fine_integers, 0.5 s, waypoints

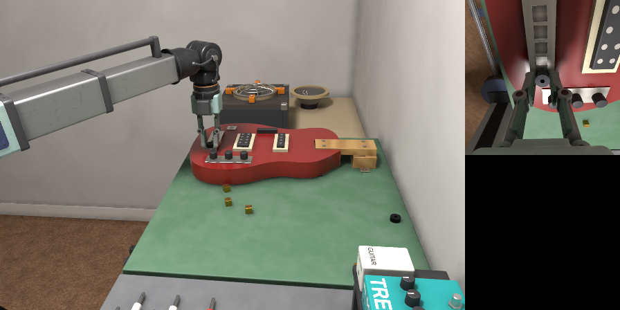R 662 -469 81, 0 0 -100, 1 -100 0, 20. Base. Camera -322 -708 526, 88 16 -44, 16 -99 -5
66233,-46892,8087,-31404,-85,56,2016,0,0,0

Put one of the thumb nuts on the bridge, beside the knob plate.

66186,-46922,7978,-26179,17375,-18,0,2,2,1
